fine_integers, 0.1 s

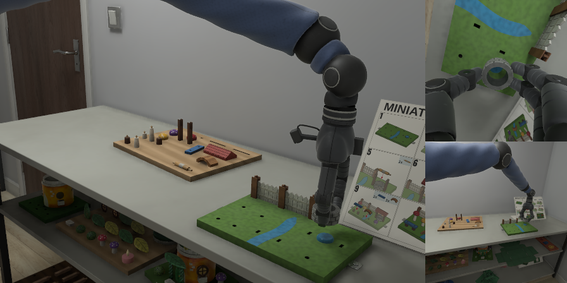R 238 -1213 86, 0 3 -100, 100 9 0, 44, tips 0 -33 176, 15 34 178, -15 33 178. Base. Camera -589 -1388 475, 85 44 -30, 47 -88 2
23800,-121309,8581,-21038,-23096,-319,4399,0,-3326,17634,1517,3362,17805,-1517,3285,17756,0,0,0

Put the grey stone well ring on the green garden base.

23515,-121784,7436,-21074,-23135,-223,2921,0,-2163,17358,1517,2369,17605,-1517,2393,17558,1,-1,0
